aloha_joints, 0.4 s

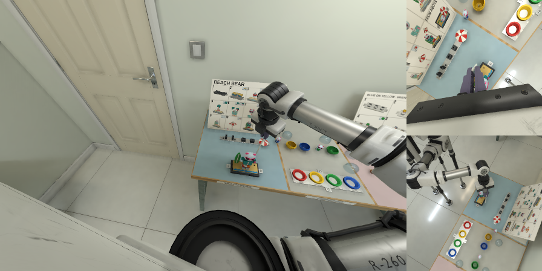R joints 70 107 -83 121 -91 86 89, 700 -93 1005, 28 -19 -94, -58 -81 -1, 5. Torso joints 632. Base. Head 19 47. Camera 245 26 1423, 65 22 -73, 32 -95 0
[1.230, 1.870, -1.445, 2.119, -1.596, 1.499, 1.546, 0.04, 0.632, 0.000, 0.000, 0.000, 0.329, 0.819]

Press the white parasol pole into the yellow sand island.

[1.309, 1.835, -1.500, 2.267, -1.674, 1.461, 1.618, 0.00, 0.632, 0.000, 0.000, 0.000, 0.330, 0.819]
